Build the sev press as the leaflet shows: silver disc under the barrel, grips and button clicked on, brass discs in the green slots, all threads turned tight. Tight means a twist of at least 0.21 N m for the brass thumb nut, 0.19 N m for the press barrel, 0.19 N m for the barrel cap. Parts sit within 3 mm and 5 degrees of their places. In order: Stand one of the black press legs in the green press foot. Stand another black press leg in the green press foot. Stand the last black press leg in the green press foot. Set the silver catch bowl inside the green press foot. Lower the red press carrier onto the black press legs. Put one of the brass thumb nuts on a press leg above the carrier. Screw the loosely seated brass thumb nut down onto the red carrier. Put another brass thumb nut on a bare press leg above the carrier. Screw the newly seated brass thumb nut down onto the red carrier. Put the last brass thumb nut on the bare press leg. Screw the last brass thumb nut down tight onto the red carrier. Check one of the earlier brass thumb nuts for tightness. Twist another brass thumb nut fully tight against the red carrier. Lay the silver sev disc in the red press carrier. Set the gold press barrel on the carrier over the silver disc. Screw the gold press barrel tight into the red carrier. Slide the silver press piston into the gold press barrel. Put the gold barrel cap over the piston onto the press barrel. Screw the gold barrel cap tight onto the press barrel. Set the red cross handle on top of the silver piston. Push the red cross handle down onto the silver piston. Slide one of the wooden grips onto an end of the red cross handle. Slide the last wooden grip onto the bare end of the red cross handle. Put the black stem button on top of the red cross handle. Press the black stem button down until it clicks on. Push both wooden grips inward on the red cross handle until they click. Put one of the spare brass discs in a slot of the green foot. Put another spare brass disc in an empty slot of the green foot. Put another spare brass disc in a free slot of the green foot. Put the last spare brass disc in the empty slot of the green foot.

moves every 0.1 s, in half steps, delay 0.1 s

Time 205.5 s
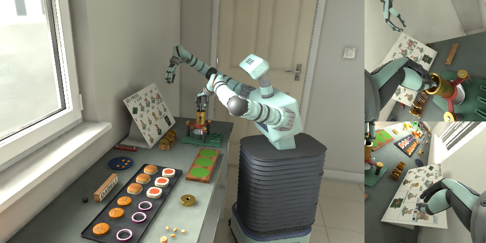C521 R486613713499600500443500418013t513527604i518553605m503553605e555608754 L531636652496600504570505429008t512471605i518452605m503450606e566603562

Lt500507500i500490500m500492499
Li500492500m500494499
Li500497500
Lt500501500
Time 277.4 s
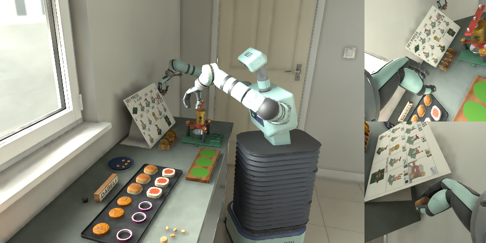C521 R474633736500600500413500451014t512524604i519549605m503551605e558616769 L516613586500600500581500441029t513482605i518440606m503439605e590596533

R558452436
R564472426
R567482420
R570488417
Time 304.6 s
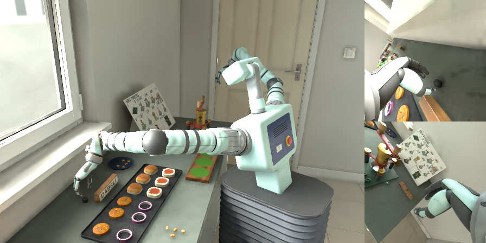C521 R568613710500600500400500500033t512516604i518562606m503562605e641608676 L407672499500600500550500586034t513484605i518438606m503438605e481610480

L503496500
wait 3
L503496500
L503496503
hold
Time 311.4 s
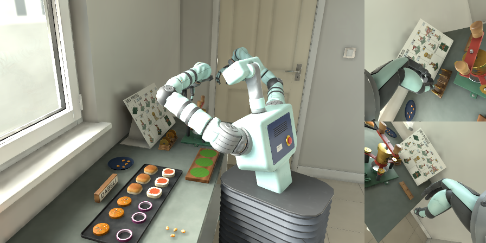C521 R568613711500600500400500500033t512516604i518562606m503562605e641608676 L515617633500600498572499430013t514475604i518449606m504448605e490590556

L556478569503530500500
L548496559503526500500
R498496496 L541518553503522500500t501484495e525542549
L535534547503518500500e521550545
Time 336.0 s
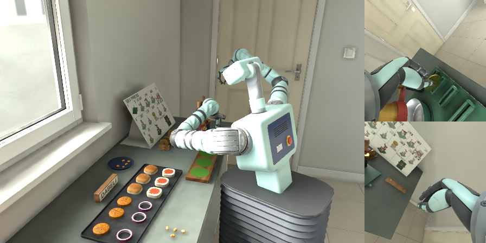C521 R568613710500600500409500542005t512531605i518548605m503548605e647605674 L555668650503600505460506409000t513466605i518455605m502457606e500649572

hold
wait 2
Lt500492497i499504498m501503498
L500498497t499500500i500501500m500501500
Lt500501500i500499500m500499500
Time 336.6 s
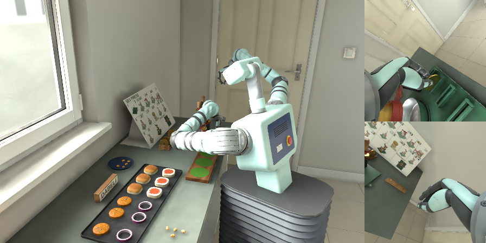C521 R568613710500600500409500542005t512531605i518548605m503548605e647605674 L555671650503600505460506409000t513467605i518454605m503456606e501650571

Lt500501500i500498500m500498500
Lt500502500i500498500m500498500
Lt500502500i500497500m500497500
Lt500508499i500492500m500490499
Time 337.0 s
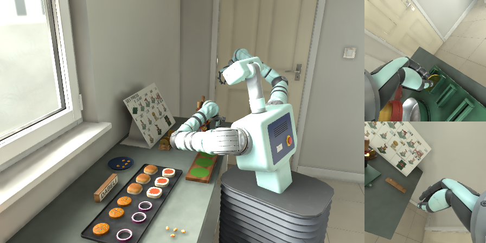C521 R568613710500600500409500542005t512531605i518548605m503548605e647605674 L555671650503600505460506409004t513469605i518452605m502454606e501650571

hold
Li500496500m501493500
Lm501498500
hold
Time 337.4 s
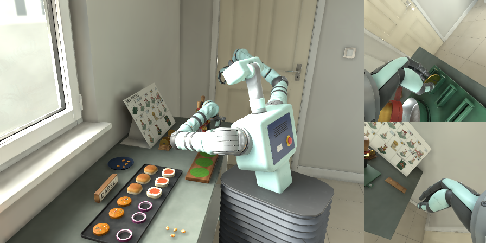C521 R568613710500600500409500542005t512531605i518548605m503548605e647605674 L555671650503600505460506409018t513476604i518446605m503445605e501650571

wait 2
L503478497
L501458496i499499500m500499500
L497452486
L491456472
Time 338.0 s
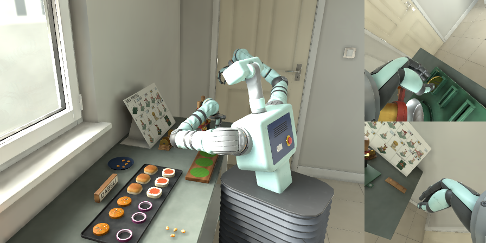C521 R568613710500600500409500542005t512531605i518548605m503548605e647605674 L555667650503600505460506409018t513476604i518446605m503445605e500647572

L481470447500498500500i500499500e470496474
L472486424e458510455
L468496409500496500500
L466498402
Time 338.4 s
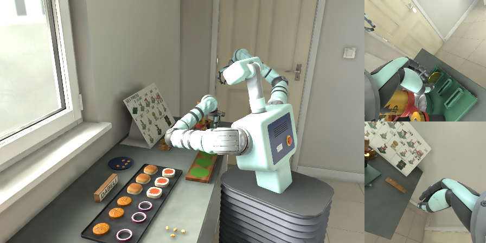C521 R568613710499600500409500542005t512531605i518548605m503548605e647605674 L550661637503600506461507408019t513476604i518444605m503444605e490646563

L463498399497496500500
L460500402497496500500
L445500412499496499500e459510409
L430500426499496499500e465512401
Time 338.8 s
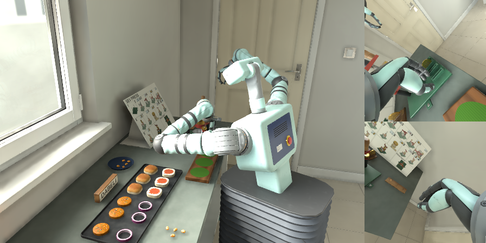C521 R568613710499600500409500542005t512531605i518548605m503548605e647605674 L543661619502600506464507407019t513476604i518444605m503444605e481646550

L413500443497496500500e473508403
L404500462499494501500
L399500484499494501500
L398500506500494500500
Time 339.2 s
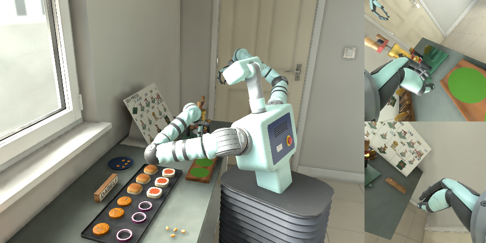C521 R568613710499600500409500542005t512531605i518548605m503548605e647605674 L522661607502600506468507406019t513476604i518444605m503444605e474648525

L405498528500494500500
L411498545e505508518
L414498553500496503500e507508534
L415498555e505502541
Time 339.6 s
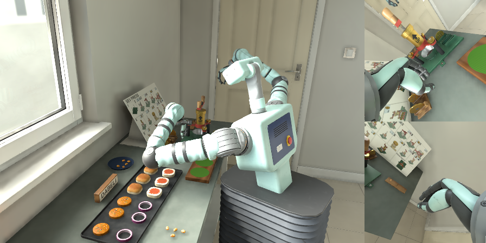C521 R568613710500600500409500543005t512531605i518548605m503548605e647605674 L503661613503600506470506405019t513476604i518444605m503444605e474649525

L422498553501496501500
L432498546501496501500
L451498531
L472498518501498501500
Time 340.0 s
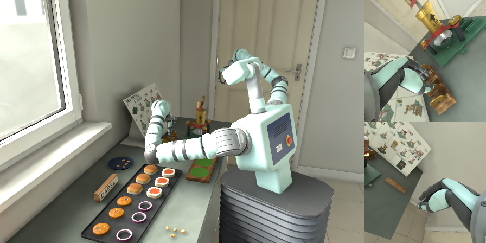C521 R568613710500600500409500543005t512531605i518548605m503548605e647605674 L486662624503600506473506404019t513476604i518444605m503444605e475648533

L487498507
L497496500
hold
hold
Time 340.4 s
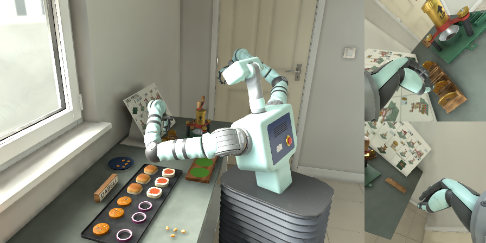C521 R568613710500600500409500543005t512531605i518548605m503548605e647605674 L482662627502600506473506404019t513476604i518444605m503444605e476647535

L501510499501500501500
L500524497
L500534497
L500538497
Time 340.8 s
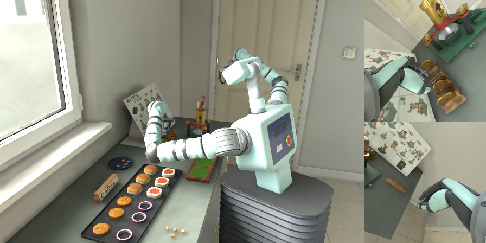C521 R568613710500600500409500542005t512531605i518548605m503548605e647605674 L482666627502600507473507404019t513476604i518444605m503444605e477650535

L500530497
L501518499
hold
hold
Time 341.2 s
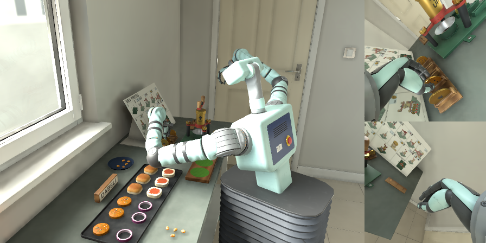C521 R568613710500600500409500542005t512531605i518548605m503548605e647605674 L482672627502600507473507404019t513476604i518444605m503444605e478653534

Lt500498500i500502500m500503500
Lt500496500i500505500m500505500
hold
Lt499497500i500505500m500505500
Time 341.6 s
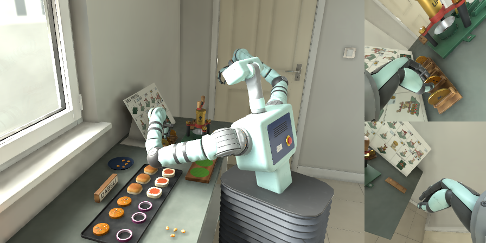C521 R568613710500600500409500543005t512531605i518548605m503548605e647605674 L482672627502600507473507404013t513474604i518448605m503449605e478653534

Lt499497500i500505500m500505500
Li500505500m500505500
Lt500497500i500505500m500505500
L500498497t500497500i500505500m500505500
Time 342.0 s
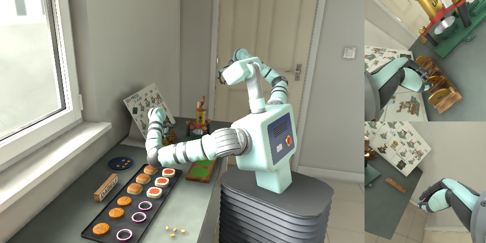C521 R568613710500600500409500542005t512531605i518548605m503548605e647605674 L482672627502600507473507404004t512471604i518454606m503454605e478653534

Lt500497501i500505500m500504500
Lm500501500
Lt501496498i500503498m500502498
Lt501490496i499506497m500503498
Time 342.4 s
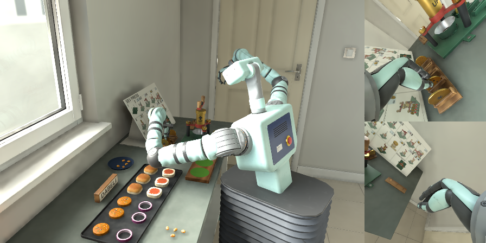C521 R568613710500600500409500542005t512531605i518548605m503548605e647605674 L482672627502600507473507404001t512470605i518457606m503456606e478653534

Lt502487494i499508496m500504497
hold
Lt501488495i500508497m501505498
Lt501488496
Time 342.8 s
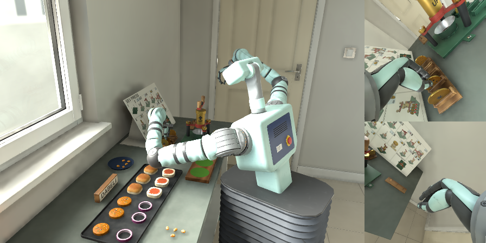C521 R568613710500600500409500542005t512531605i518548605m503548605e647605674 L482672628502600507473507404000t513468604i518457605m503457605e478653534

hold
L501492496
L501476496
L504460496
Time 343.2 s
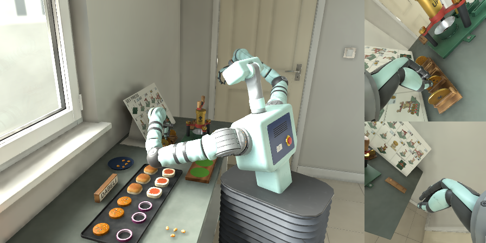C521 R568613710500600500409500543005t512531605i518548605m503548605e647605674 L482671627502600507473507404000t513468604i519458605m504457605e478653534

L518452492
L536452485
L562458476
L583464468e495492490
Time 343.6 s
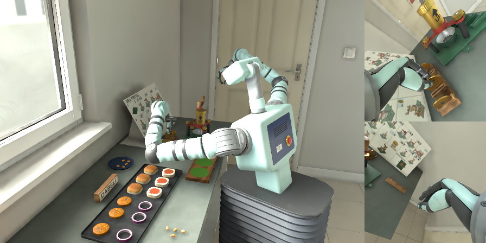C521 R568613710500600500409500542005t512531605i518548605m503548605e647605674 L490661625501600507473507404000t513468604i519458605m504457605e475647533

L595466466e497490497
L600466470e497480509
L600464484e499474527
L602462500e504468548
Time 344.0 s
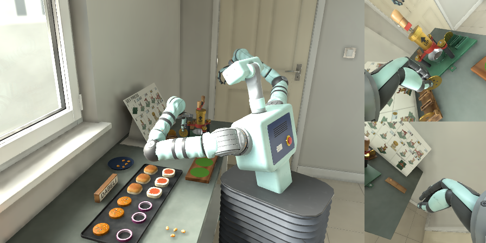C521 R568613710500600500409500542005t512531605i518548605m503548605e647605674 L508655619501600507474507404000t513468604i519458605m504457605e474645533

L602464511499500499500e512464563
L600464520e519462573
L592464534e528462581
L582470547e538468582
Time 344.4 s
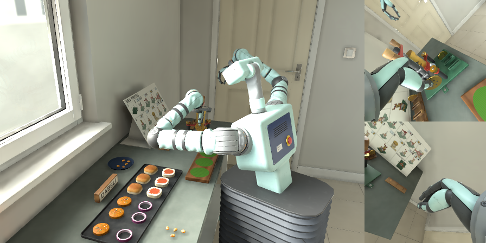C521 R568613710500600500409500543005t512531605i518548605m503548605e647605674 L530647623501600506474506404000t513468604i519458605m504457605e477636546

L565486548e539484570
L551506542e535504553
L542534537e532530542
L538558533t502487495e533548532
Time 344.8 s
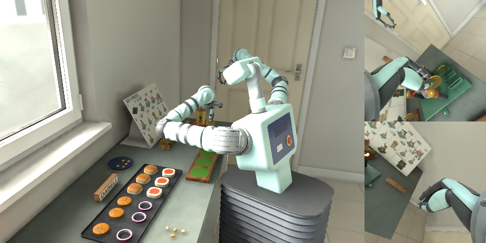C521 R568613710500600500409500543005t512531605i518548605m503548605e647605674 L545648634501600506474506404000t513468604i519458605m504457605e487633563

L535570533
L532566530
L526548522500500500500
L516528512
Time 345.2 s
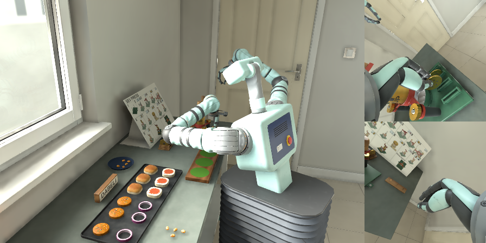C521 R568613710500600500409500543005t512531605i518548605m503548605e647605674 L552662640501600505474506404000t513468604i519458605m504457605e492641567

L507512504
hold
hold
hold
L497506497503500500500
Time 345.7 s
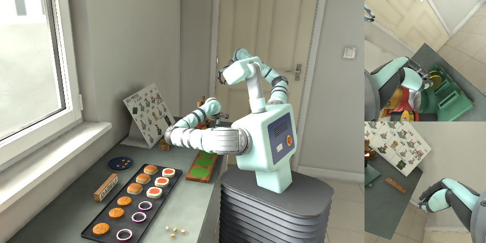C521 R568613710500600500409500542005t512531605i518548605m503548605e647605674 L553664642501600505474506404000t513468604i519458605m504457605e494643569

L496516499
L497518497
L500516497
L501516496
